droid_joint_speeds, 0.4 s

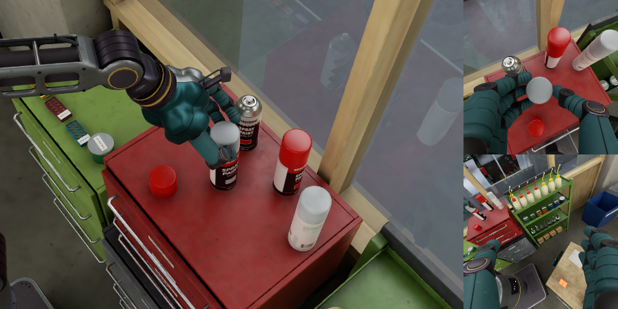R joints 0 4 3 81 30 79 32, 626 -93 370, 23 76 -60, 87 -44 -23, 202, tips 0 -119 232, 37 116 235, 0 116 235, -37 116 235. L joints 64 -32 -4 113 -8 48 87, 178 744 192, 23 48 -85, 91 -42 0, 58, tips 0 41 231, 37 -33 233, 0 -45 235, -37 -32 233. Torso joints 33. Camera 684 290 1225, -38 36 -85, 64 77 4

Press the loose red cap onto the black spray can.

[0.00, 0.00, 0.00, 0.00, 0.00, 0.00, 0.00, 0.00, 0.000, 0.000, 0.000, 0.000, 0.000, 0.000, 0.000, 0.000, 0.000, 0.000, 0.000, 0.000, 0.05, 0.04, 0.05, 0.03, -0.06, -0.03, 0.03, 0.78, 0.000, 0.000, 0.000, 0.000, 0.000, 0.000, 0.000, 0.000, 0.000, 0.000, 0.000, 0.000, 0.000]
